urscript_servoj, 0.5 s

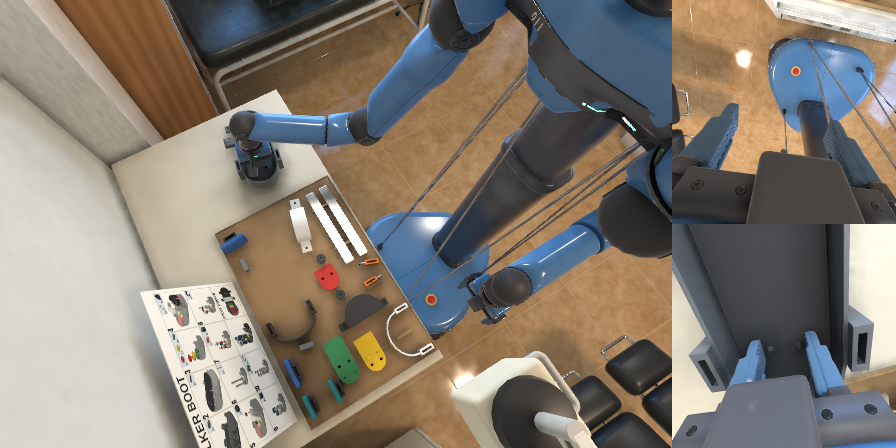R joints 32 17 77 0 -94 70, 474 -458 48, 0 -1 -100, -98 20 0, 45. L joints 0 -46 140 0 -95 0, 166 216 105, 0 0 -100, 0 -100 0, 94. Torso joints 755. Base. Camera 546 169 1121, -16 -30 -94, -87 50 -1
servoj([0.5498, 0.3011, 1.3489, -0.0053, -1.6487, 1.2253]) # right
rq_move(132) # right
servoj([0.0047, -0.7988, 2.4509, 0.0000, -1.6523, -0.0046]) # left
rq_move(0) # left
set_torso([0.755])
set_base([0.000, 0.000, 0.0000])

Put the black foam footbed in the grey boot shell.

servoj([0.5452, 0.3007, 1.3914, -0.0055, -1.6905, 1.2297]) # right
rq_move(126) # right
servoj([0.0063, -0.7991, 2.4507, 0.0002, -1.6518, -0.0063]) # left
set_base([0.000, 0.000, 0.0006])
